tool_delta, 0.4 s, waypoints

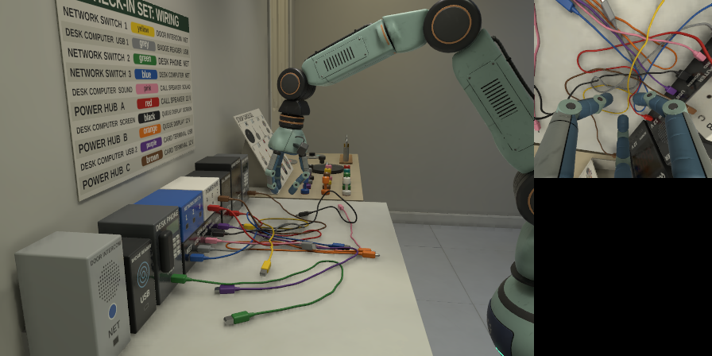R 34 259 1038, -15 99 1, -97 -14 20, 34, tips 0 -25 147, 22 12 146, -21 12 147. Base. Camera 381, 0 22 98, 100 1 0

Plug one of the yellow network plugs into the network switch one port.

R413529526489501494500i500501500m500500500
